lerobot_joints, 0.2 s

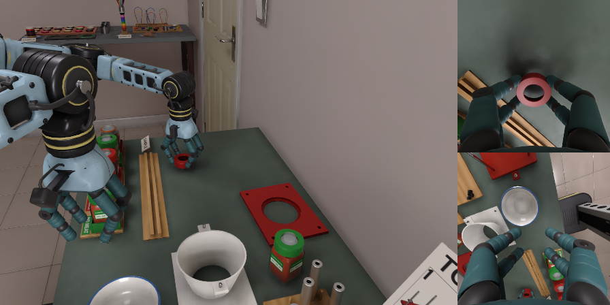R joints 121 74 -108 127 104 -94 -110, 373 -270 189, 0 1 -100, -95 30 0, 35, tips 19 -26 131, 19 25 131, -19 25 131, -19 -25 131. L joints 74 29 -80 73 -104 88 6, 557 155 26, 0 0 -100, 79 -61 0, 34, tips 19 25 130, 19 -25 131, -19 -25 131, -19 25 130. Torso joints 645. Base. Camera 472 -683 538, 22 83 -51, 97 -24 2
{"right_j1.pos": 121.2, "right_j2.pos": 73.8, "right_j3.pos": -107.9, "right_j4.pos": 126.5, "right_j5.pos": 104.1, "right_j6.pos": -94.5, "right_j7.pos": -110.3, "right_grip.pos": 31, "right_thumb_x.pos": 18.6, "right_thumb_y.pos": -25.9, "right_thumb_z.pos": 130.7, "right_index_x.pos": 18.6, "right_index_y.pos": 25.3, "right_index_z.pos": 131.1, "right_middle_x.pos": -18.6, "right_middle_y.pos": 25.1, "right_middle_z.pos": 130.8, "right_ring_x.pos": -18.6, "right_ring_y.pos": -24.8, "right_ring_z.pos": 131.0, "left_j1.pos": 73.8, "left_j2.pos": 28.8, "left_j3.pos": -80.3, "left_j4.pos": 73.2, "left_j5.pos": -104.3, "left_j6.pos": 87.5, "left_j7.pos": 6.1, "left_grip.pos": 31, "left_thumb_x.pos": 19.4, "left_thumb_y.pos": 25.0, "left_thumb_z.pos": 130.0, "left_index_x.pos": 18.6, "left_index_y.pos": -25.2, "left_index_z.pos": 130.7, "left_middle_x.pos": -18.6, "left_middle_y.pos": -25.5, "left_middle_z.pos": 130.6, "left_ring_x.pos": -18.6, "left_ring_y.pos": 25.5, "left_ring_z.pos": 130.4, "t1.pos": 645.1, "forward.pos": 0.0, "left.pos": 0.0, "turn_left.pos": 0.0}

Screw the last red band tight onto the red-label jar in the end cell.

{"right_j1.pos": 121.2, "right_j2.pos": 73.8, "right_j3.pos": -107.9, "right_j4.pos": 126.6, "right_j5.pos": 104.1, "right_j6.pos": -94.5, "right_j7.pos": -110.2, "right_grip.pos": 32, "right_thumb_x.pos": 18.6, "right_thumb_y.pos": -26.1, "right_thumb_z.pos": 130.7, "right_index_x.pos": 18.6, "right_index_y.pos": 25.8, "right_index_z.pos": 131.1, "right_middle_x.pos": -18.6, "right_middle_y.pos": 24.7, "right_middle_z.pos": 131.1, "right_ring_x.pos": -18.6, "right_ring_y.pos": -24.4, "right_ring_z.pos": 131.1, "left_j1.pos": 75.4, "left_j2.pos": 34.1, "left_j3.pos": -77.0, "left_j4.pos": 82.3, "left_j5.pos": -102.7, "left_j6.pos": 93.0, "left_j7.pos": 32.7, "left_grip.pos": 17, "left_thumb_x.pos": 18.8, "left_thumb_y.pos": 6.3, "left_thumb_z.pos": 123.7, "left_index_x.pos": 18.6, "left_index_y.pos": 4.3, "left_index_z.pos": 119.0, "left_middle_x.pos": -18.6, "left_middle_y.pos": 3.9, "left_middle_z.pos": 117.9, "left_ring_x.pos": -18.6, "left_ring_y.pos": -3.3, "left_ring_z.pos": 118.9, "t1.pos": 645.2, "forward.pos": 0.0, "left.pos": 0.0, "turn_left.pos": 0.0}
